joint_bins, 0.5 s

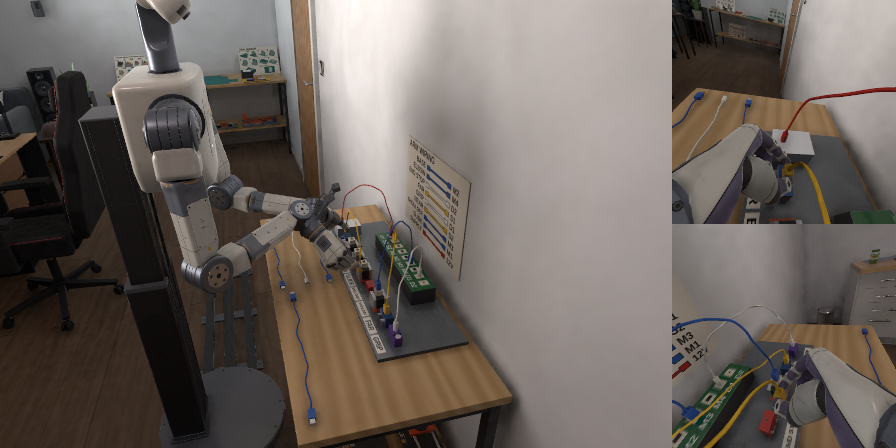R joints 0 5 -37 99 -51 -89 141, 487 -150 133, 71 1 -71, 1 -100 0, 4, tips 14 33 124, 16 60 125, 7 45 63, -11 43 56, -22 42 51. L joints 7 0 -33 82 -47 -88 156, 524 166 83, 71 8 -70, 23 -96 13, 4, tips 10 -33 123, 17 -59 125, 6 -45 63, -10 -43 56, -22 -42 51. Torso joints 886. Base. Camera 214 -1188 850, 18 86 -48, 97 -22 -4

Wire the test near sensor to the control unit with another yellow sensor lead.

128 128 128 128 128 128 128 0 128 128 128 128 128 128 128 128 128 128 128 128 128 128 128 128 127 128 123 127 131 131 0 128 128 128 128 128 128 128 128 128 128 128 128 128 128 128 128 128 128 128
